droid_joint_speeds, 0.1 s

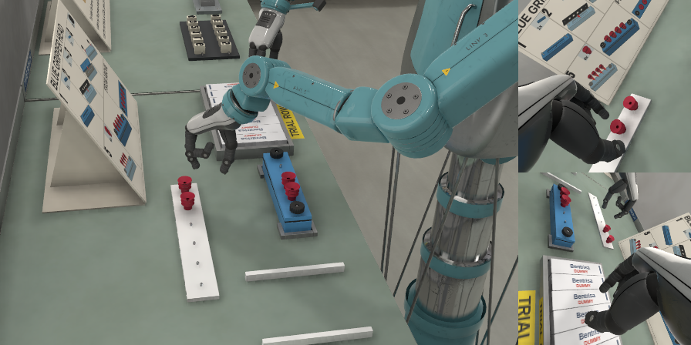R joints 50 80 -85 111 86 -24 -26, 356 -329 132, 0 0 -100, 67 74 0, 20, tips 15 22 124, 16 71 125, 6 43 74. L joints 51 8 -73 72 26 -56 41, 513 -26 103, -1 0 -100, -90 43 1, 24, tips 15 -20 124, 15 -74 125, 7 -44 74. Torso joints 478. Base. Camera 645 1084 805, -17 -82 -54, -98 18 3

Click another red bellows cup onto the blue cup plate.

[0.00, 0.00, 0.00, 0.01, -0.02, 0.00, 0.02, 0.80, 0.000, 0.000, 0.000, 0.000, 0.000, 0.000, 0.000, 0.000, 0.000, 0.14, -0.37, 0.01, -1.18, 0.57, 0.74, -0.86, 0.75, 0.000, 0.000, 0.000, 0.000, 0.000, 0.000, 0.000, 0.000, 0.000, 0.000, 0.000, 0.000, 0.00]
